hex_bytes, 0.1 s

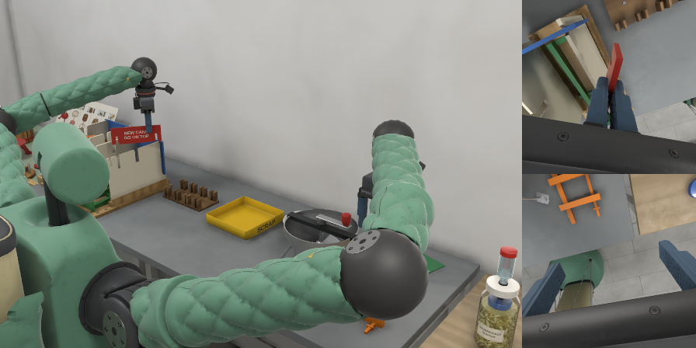R 271 618 1150, 0 100 0, 73 0 -68, 110. L -399 651 1969, 0 100 0, 21 0 -98, 5. Base. Camera 1736, 0 39 92, 100 1 0

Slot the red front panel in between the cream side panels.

8008008008008008000007738357ED7FA7FA8F5FFF800800800
